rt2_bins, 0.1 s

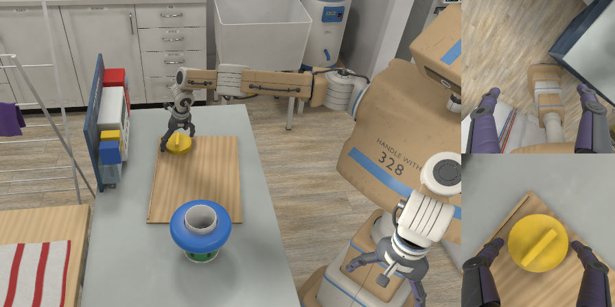R 191 -781 912, -2 -20 -98, -99 10 0, 115, tips 0 -67 146, 0 66 147. L 402 76 1170, 0 0 -100, 0 -100 0, 126, tips 0 75 146, 0 -74 147. Base. Camera 933 108 1911, -56 -48 -68, -67 74 4

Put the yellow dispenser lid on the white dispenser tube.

0 128 128 128 128 128 128 21 128 128 128 128 128 128 128 128 128 128 128 128 0 128 128 128 128 128 128 128 128 128
